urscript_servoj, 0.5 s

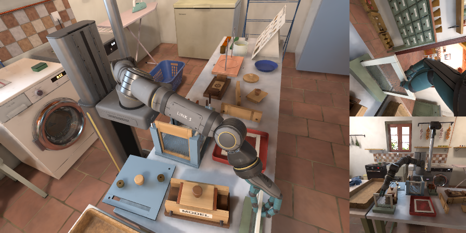R joints 48 71 56 49 -74 40 -6, 657 -310 152, 0 -42 -91, 100 0 0, 2, tips 12 31 104, 20 45 105, 5 45 105. Torso joints 572. Base. Camera 582 -547 659, -37 64 -67, 90 41 -10
servoj([0.8390, 1.2318, 0.9769, 0.8495, -1.2939, 0.6996, -0.1024])
rq_move(250)
set_thumb([0.012, 0.031, 0.104])
set_index([0.020, 0.045, 0.105])
set_middle([0.005, 0.045, 0.105])
set_torso([0.572])
set_base([0.000, 0.000, 0.0000])

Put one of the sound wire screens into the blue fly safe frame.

servoj([0.8260, 1.1769, 1.0214, 0.7874, -1.2288, 0.7933, -0.1846])
rq_move(255)
set_thumb([0.019, 0.070, 0.079])
set_index([0.015, 0.024, 0.094])
set_middle([0.003, 0.028, 0.093])
